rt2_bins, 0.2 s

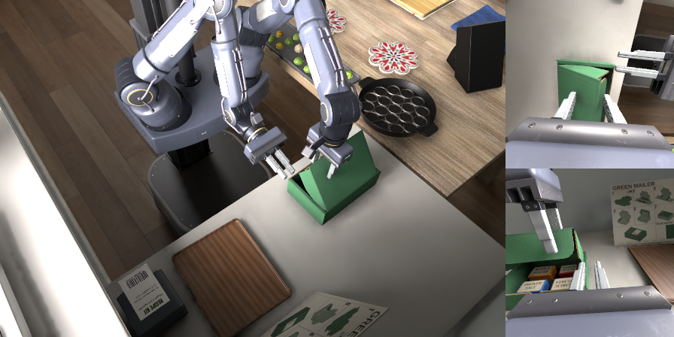R 503 -15 112, 97 0 -23, 0 -100 -1, 16. L 563 56 147, -5 0 -100, -100 -2 5, 51. Base. Camera 957 -466 1034, -46 34 -82, 61 79 -1

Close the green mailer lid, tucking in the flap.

0 126 97 129 128 128 128 217 126 128 126 128 122 128 138 128 128 128
